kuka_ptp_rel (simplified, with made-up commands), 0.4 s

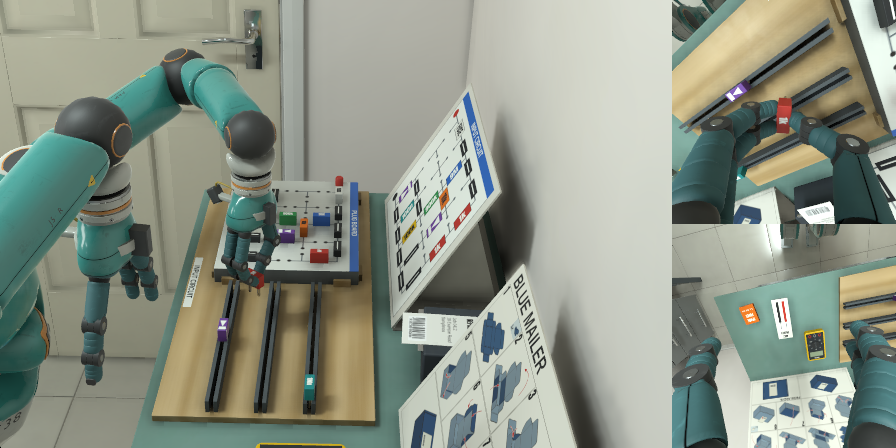R joints 149 71 -74 107 131 -107 -14, 372 -146 305, 0 0 -100, 0 100 0, 126, tips 0 -75 146, 12 74 147, -12 74 147. L joints 116 89 -72 122 -70 91 122, 422 252 117, 0 -3 -100, 47 88 -3, 7, tips 0 12 144, 12 -12 146, -12 -13 146. Torso joints 389. Base. Camera 730 -906 931, -13 84 -52, 99 16 2

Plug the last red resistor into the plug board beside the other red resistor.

L: PTP_REL {A1 -3.64, A2 9.38, A3 -0.12, A4 -4.10, A5 -0.22, A6 -0.30, A7 1.56}
L: GRIP(0.0)
